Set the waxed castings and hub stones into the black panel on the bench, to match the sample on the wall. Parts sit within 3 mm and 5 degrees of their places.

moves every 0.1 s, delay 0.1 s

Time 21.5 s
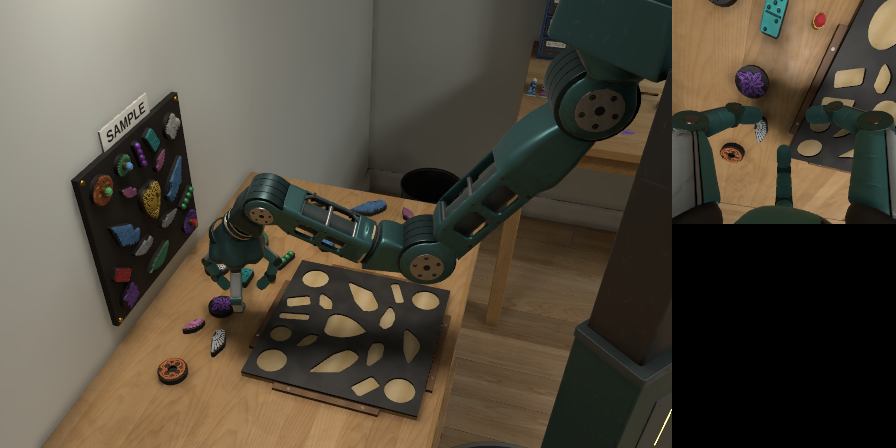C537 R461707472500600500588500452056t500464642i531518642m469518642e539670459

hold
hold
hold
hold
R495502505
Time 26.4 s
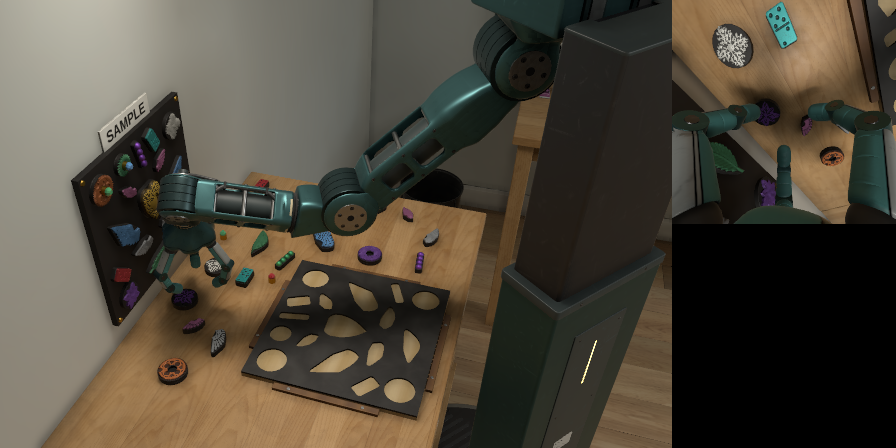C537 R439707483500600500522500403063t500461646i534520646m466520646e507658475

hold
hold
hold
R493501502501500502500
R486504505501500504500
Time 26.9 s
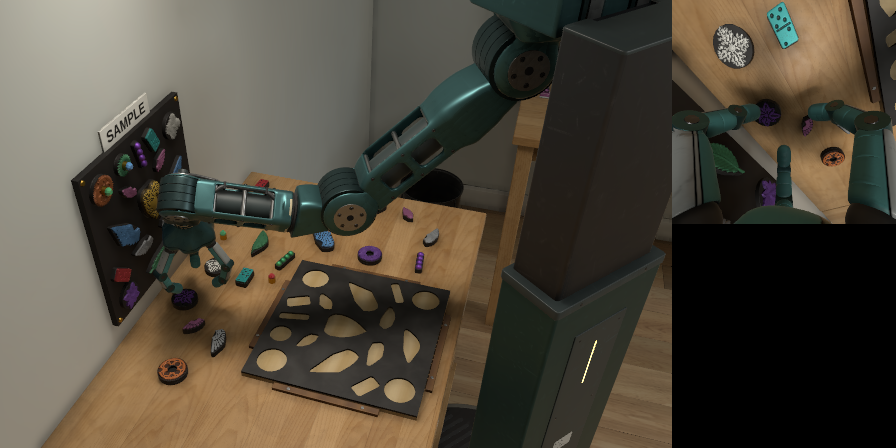C537 R439707483500600500522500403063t500461646i534520646m466520646e507658475

R486513505501500504500
R491522503
R496521501
R499513500
R500506500
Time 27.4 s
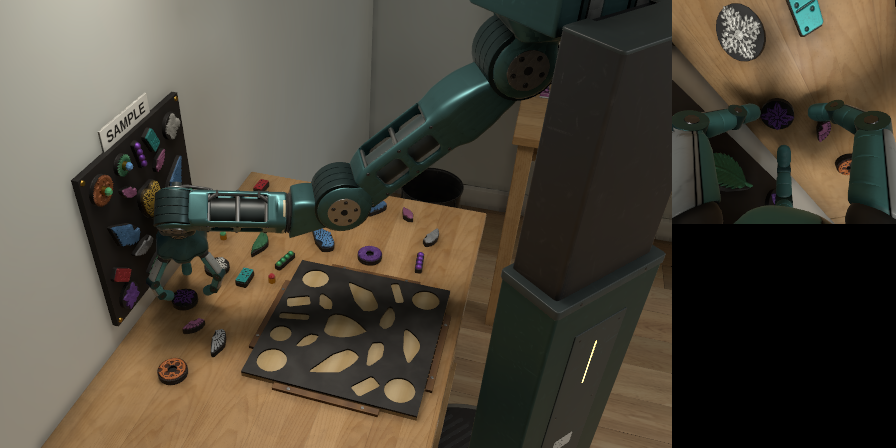C537 R433714485496600502522502403063t500461646i534520646m466520646e505656476

hold
R500500500500500501500
hold
hold
hold
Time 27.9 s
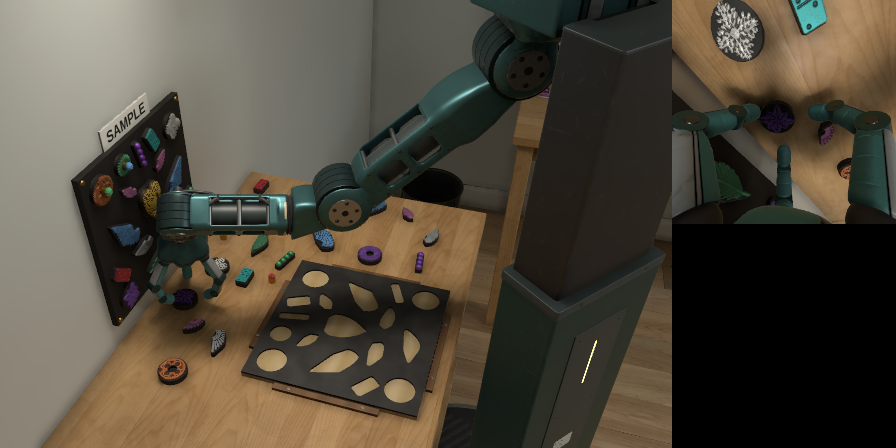C537 R433716485495600502522503403063t500461646i534520646m466520646e506656476

hold
R498504501
R496508502500499500500
R496511502
R498513501
R500511500
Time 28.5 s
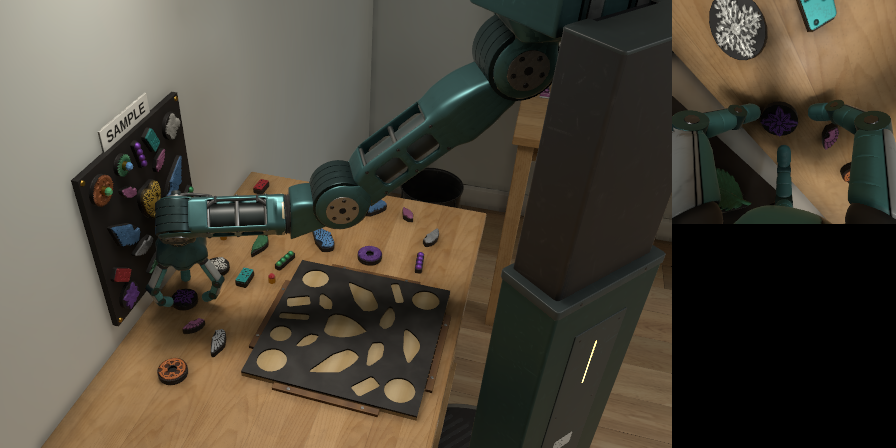C537 R432719485495600502523503403063t500461646i534520646m466520646e504655476

R500507500
hold
R500501500
hold
hold
R500502500t500504495i496497493m505497493
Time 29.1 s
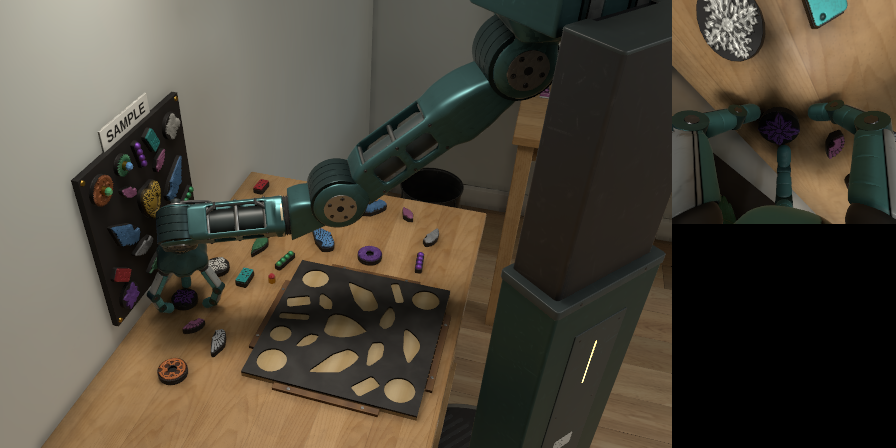C537 R432722485495600502523503403063t500461646i534520646m466520646e504654476

R500503500t500505492
R500504500i496498493m504498493
R500503500i496498496m504498496
R500503500t500501499
R500502500t500500504i498499500m502499500
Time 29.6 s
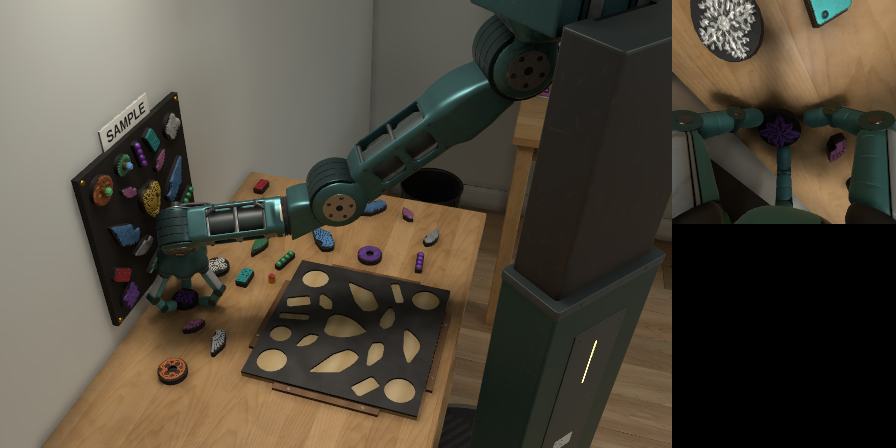C537 R432724485495600502523503403050t500465638i528516637m471517638e503654476

R503502499t500501505i497498500m504498500
R506501499t500502504
R510501497t500507496i494497496m506496496
R514502496t500508493i494497496m506496496
R515502495t500508492i494496497m508495496
